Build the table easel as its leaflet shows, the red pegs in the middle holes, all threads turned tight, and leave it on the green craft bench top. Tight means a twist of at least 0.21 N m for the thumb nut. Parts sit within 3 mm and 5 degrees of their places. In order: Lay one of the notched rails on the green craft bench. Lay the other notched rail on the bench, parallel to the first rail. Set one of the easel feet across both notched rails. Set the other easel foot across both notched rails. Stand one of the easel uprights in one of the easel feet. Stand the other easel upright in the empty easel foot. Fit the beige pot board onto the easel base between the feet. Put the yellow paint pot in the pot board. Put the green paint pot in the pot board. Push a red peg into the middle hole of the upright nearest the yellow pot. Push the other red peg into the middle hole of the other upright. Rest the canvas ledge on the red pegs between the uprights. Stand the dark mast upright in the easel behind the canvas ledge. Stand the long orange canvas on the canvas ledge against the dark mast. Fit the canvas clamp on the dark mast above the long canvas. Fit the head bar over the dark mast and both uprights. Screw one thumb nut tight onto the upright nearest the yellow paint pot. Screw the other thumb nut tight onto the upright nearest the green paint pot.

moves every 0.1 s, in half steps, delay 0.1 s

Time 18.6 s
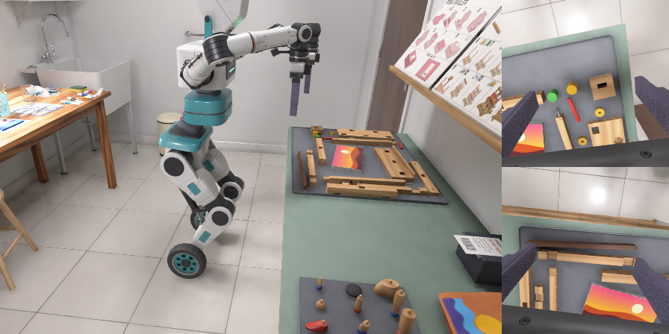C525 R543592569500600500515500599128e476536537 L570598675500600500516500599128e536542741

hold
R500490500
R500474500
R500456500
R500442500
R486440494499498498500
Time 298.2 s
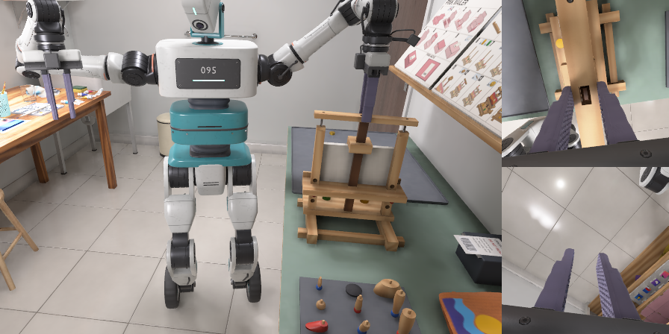C525 R376576481505599487593500537031e330549537 L579570480502600499488500401031e583504555

L502496500
L500488500
L500484500
L500484500
L500480500
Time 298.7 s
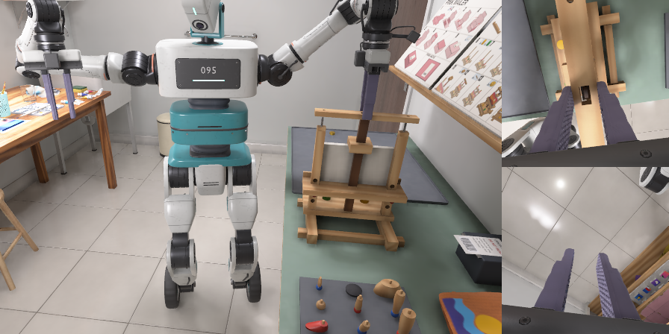C525 R376576481505599487593500537031e330549537 L580568480503600499488500401031e582503555

L500474500
L500482500
hold
hold
L500506500501498496500
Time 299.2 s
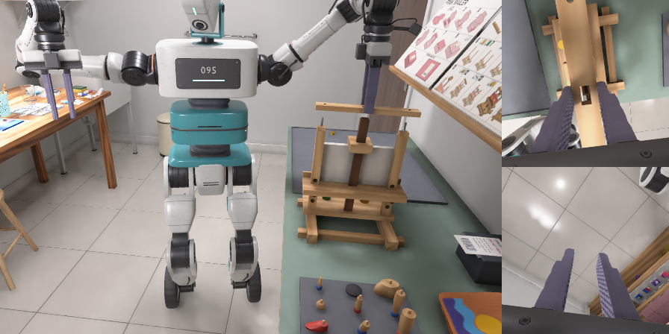C525 R376576481505599487593500537031e330549537 L580564480503600499488500401031e581502555

L498512500501500492500
L498514500499500492500
L502512500
L502510500
L500510500
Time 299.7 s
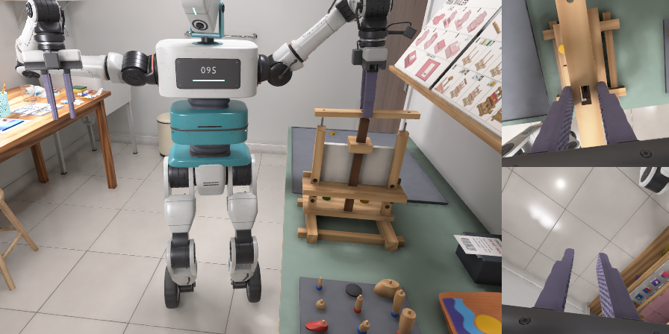C525 R376576481505599487593500537031e330549537 L580567480508600499489500401031e580501555

L500508500
L500506500
L500504500
L500504500
L500504500
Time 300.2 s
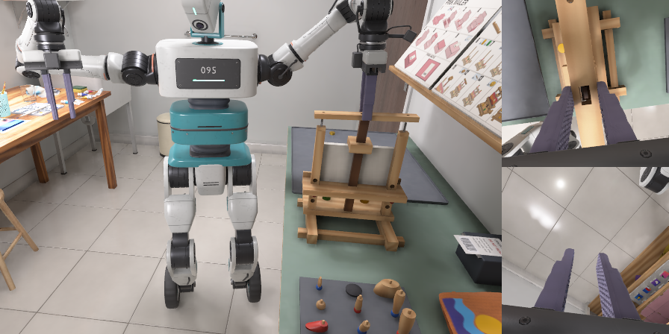C525 R376576481505599487593500537031e330549537 L580569480507600499489500401031e581502555

L502506500
hold
L502506502500502498500
L500506500
L500506500
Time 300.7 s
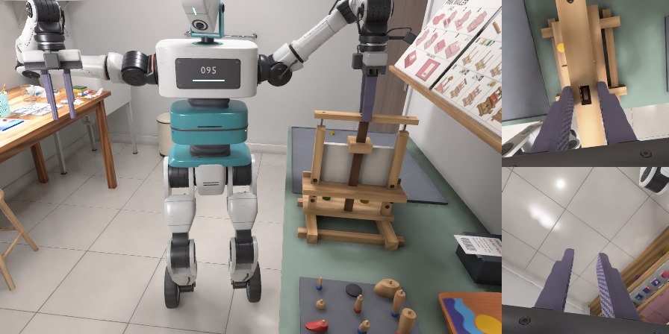C525 R376576481505599487593500537031e330549537 L580570480506600499488500401031e581502555

hold
hold
hold
L502496500
L502490500
L500486500
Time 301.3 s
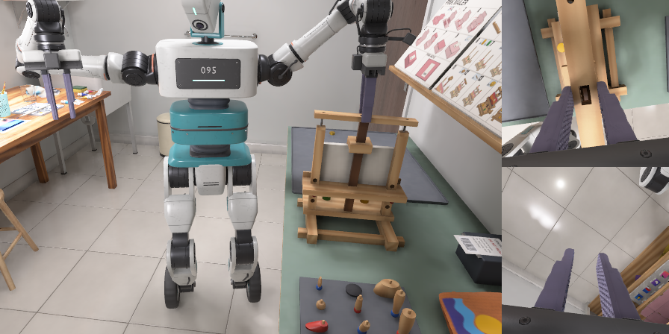C525 R376576481505599487593500537031e330549537 L580570480507600499488500401031e581502555

L500484498500498500500
L500478498
L500474500
L498480500
hold
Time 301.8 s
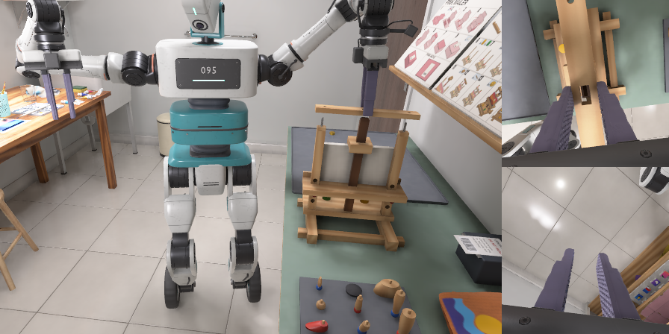C525 R376576481505599487593500537031e330549537 L580565480508600499489500401031e580501555

L500500500
hold
hold
L500506500499500496500e508508499
L498514500499500494500e510510498
L498516500499500496500e510510498
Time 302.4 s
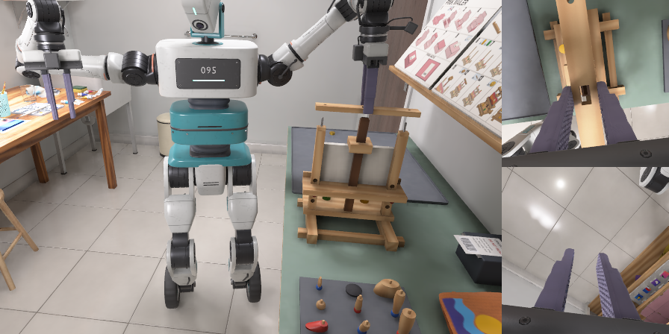C525 R376576481505599487593500537031e330549537 L580565479509600499489500401031e581501555

L500512500e512512498
L500510500e508510497
L500510500e504504497
L500508500e502502498
L500506500e502502498
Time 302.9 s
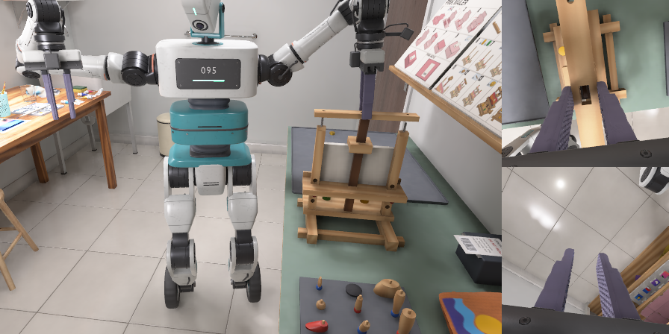C525 R376576481505599487593500537031e330549537 L579568479511599499489500401031e582503555

hold
L500502500
L500502500
L500502500
L502502500
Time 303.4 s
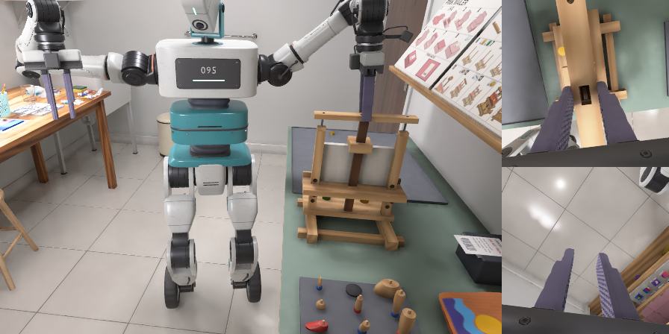C525 R376576481505599487593500537031e330549537 L579570479510599499489500401031e583504555

L500504502
L500504500
L500504500
hold
hold
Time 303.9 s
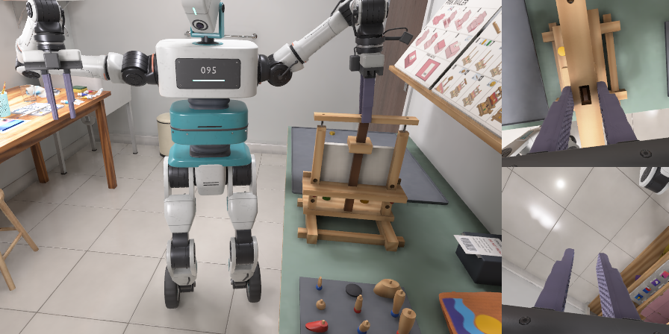C525 R376576481505599487593500537031e330549537 L580571479510599499489500401031e583504555

hold
L500512500
L500526500
L500526502
L500516502
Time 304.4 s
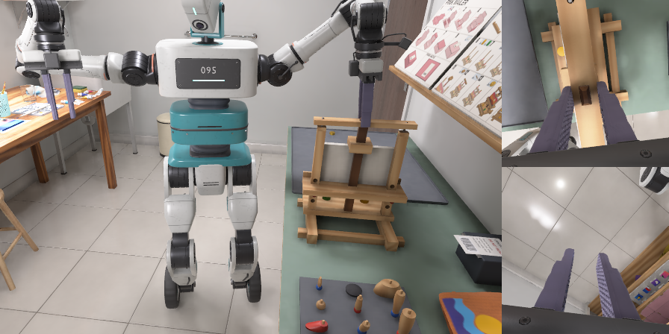C525 R376576481505599487593500537031e330549537 L580575480511599499489500401031e584505555

L500508500
hold
hold
L502500500
hold
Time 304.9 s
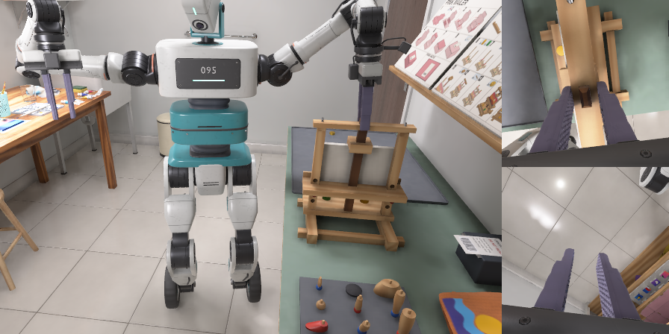C525 R376576481505599487593500537031e330549537 L580576480510599499489500401031e584506555

L502504500
L500508500
hold
hold
hold
L502506500502500498515
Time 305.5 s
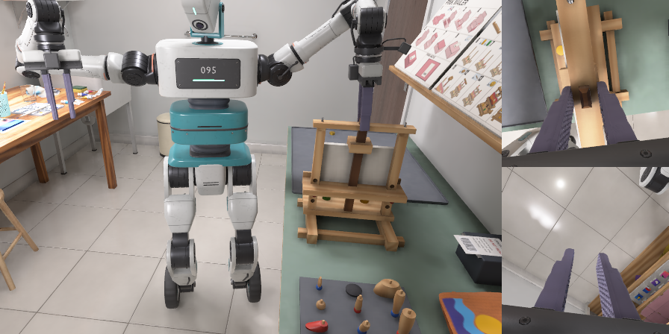C525 R376576481505599487593500537031e330549537 L579576480510600499489500401031e584506555

hold
hold
hold
hold
hold
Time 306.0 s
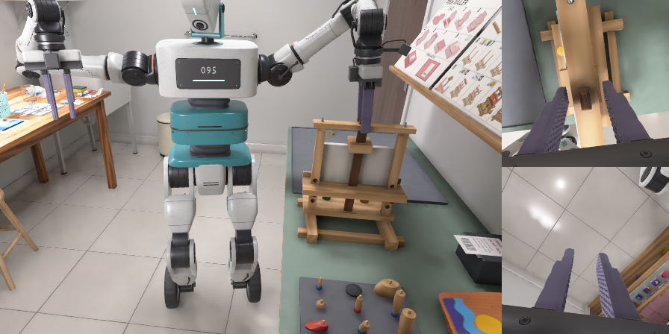C525 R376576481505599487593500537031e330549537 L580577480510599499489500401046e584506554

L500492500
L500480500
L500468500
L500458500
L500454500
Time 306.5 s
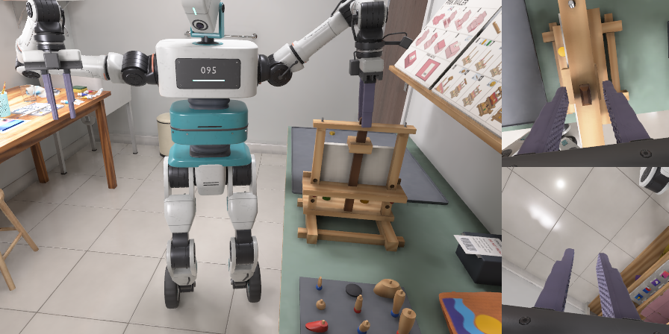C525 R376576481505599487593500537031e330549537 L580571480511599499489500401046e583504555

L500452500
L500458500
L500468500
L500480500
hold
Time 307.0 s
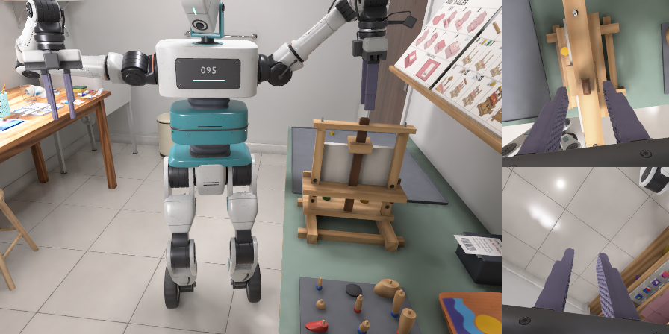C525 R376576481505599487593500537031e330549537 L580561480511599499489500401046e580501555

hold
hold
B500500503
B500500511
B500500523
B500500534
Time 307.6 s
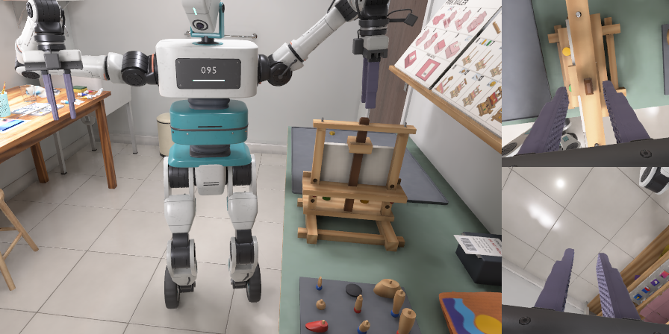C525 R378576479505599487592500539031e331549532 L582561482511599499491500400046e580501559

R502500500 L502500502 B500500545
R502500498 B500500554
L500500502 B500500562
L500500502 B500500568
B500500572
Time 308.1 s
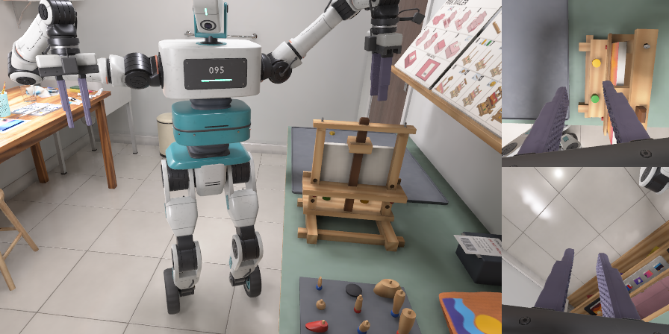C525 R396576465507599488584500554031e339549511 L596561504511599501508500400046e581501578

B500500575
B500500576
B500500574
B500500571
L500500500 B500500566
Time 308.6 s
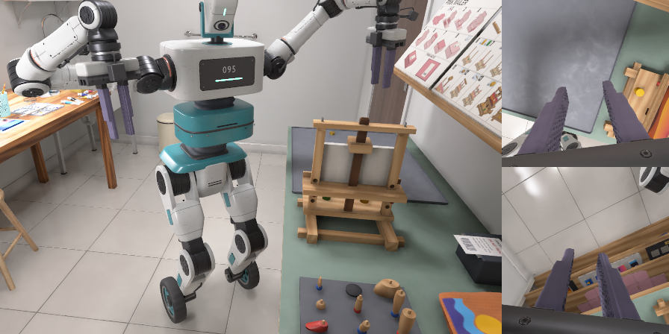C525 R432576450510599491563500578031e367549472 L610561549510599504539500408046e572501617

B500500559
B500500550
B500500541
B500500530
L499500497 B500500519
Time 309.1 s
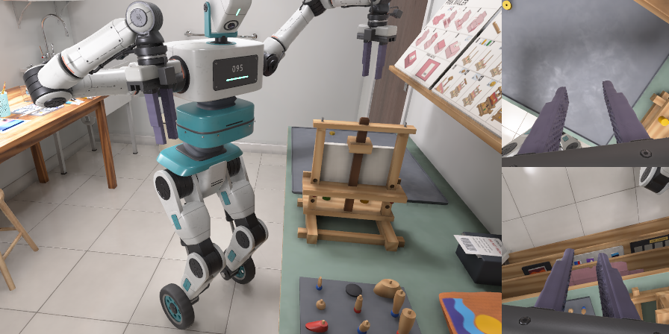C525 R457576446512599493546500589031e386549456 L612561578509599506556500417046e562501636

R497500501
L499500497
hold
hold
hold
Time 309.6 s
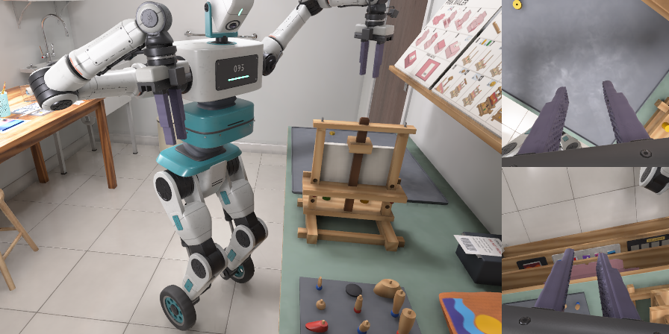C525 R459576446512599494544500590031e387549456 L611561581508599506558500419046e561501637

L503514514500496500503
L507530530499490502505
L511548551499484502500
L514562568499478502507
L519574580496474502500
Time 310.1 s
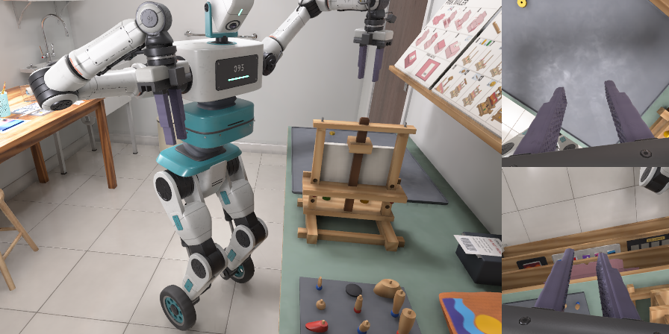C525 R459576446512599494544500590031e387549456 L613567587507600507564500423051e561504642

L521582588496472502503
L521586591498470503500
L520584590499470502500
L520584590499472502500
L521584588499472502500
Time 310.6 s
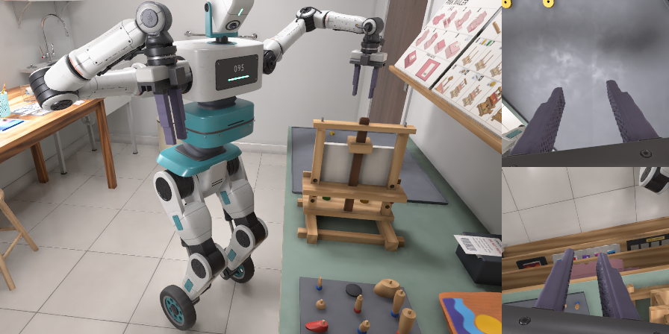C525 R459576446512599494544500590031e387549456 L619592613503600504584500445056e560523662

L522586589499470502500
L521584591497470501500
L521584591498470499500
L521584591500472500500
L520580585499474502500
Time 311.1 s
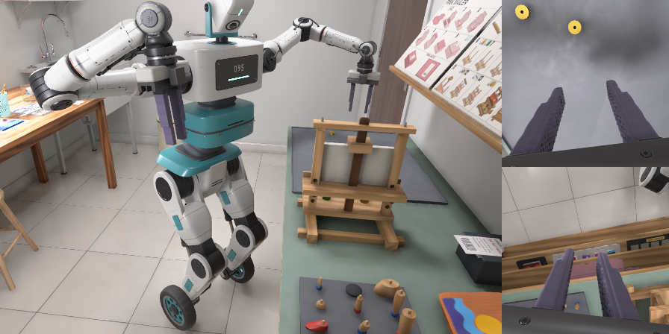C525 R459576446512599494544500590031e387549456 L624613636501600501595500468056e558529667

L519574575498476499500
L514566558498480499500
L508556540500486500500
L505544522
L503532507
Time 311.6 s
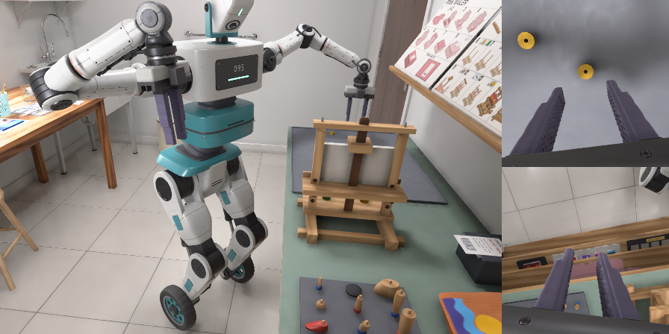C525 R459576446512599494544500590031e387549456 L628633654500600499599500488056e560537668

L502518501501500498500
hold
hold
hold
L500518500
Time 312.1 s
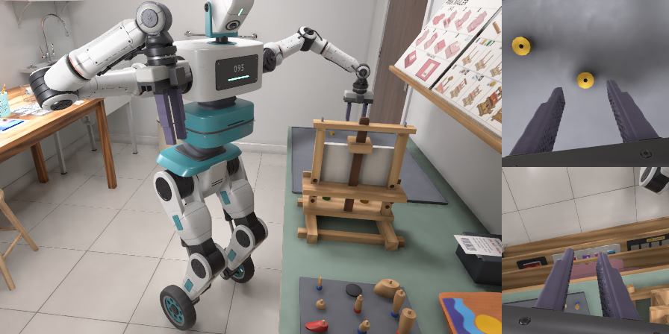C525 R459576446512599494544500590031e387549456 L629637655500600500599500489056e561539667

L502536501
L502544501
L502542501
L500540500
L500536500
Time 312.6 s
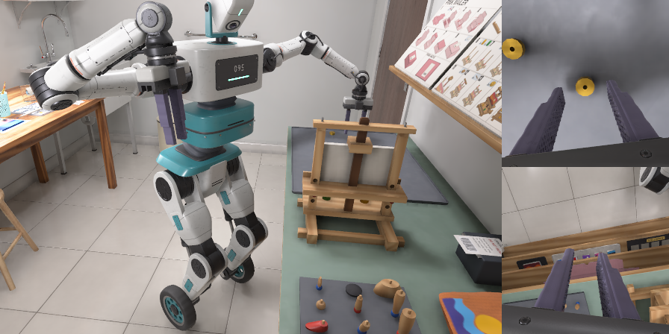C525 R459576446512599494544500590031e388549456 L629646655500600500599500489056e563544667

L500528500
L498520499
L500510500
hold
hold
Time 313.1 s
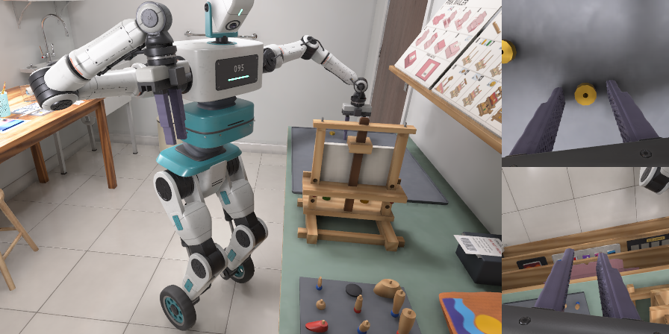C525 R459576446512599494544500590031e387549456 L629653655500600500599500489056e565548666

L500498500500500500460
L500498500500500500460
L500500500500500500460
L500500500500500500460
L500500500500500500473
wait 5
L500484500
